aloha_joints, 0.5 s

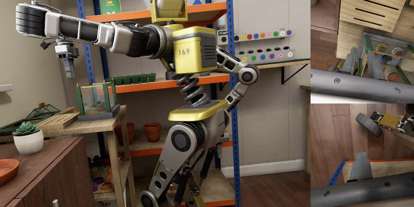R joints -58 10 4 100 -158 48 -150, -24 -270 528, -9 11 -99, 64 77 3, 0. L joints 119 64 -102 112 -73 98 -92, 385 284 1041, 0 -1 -100, 64 -77 1, 24. Torso joints 380. Base. Camera -469 763 1033, 63 -76 -17, -77 -62 -10
[2.080, 1.123, -1.782, 1.957, -1.271, 1.715, -1.609, 0.22, -1.005, 0.180, 0.077, 1.738, -2.758, 0.843, -2.622, 0.00, 0.380, 0.000, 0.000, 0.000]

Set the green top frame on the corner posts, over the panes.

[2.054, 1.115, -1.840, 1.552, -1.367, 1.746, -2.023, 0.31, -1.005, 0.180, 0.077, 1.737, -2.758, 0.843, -2.622, 0.00, 0.380, 0.000, 0.000, 0.000]
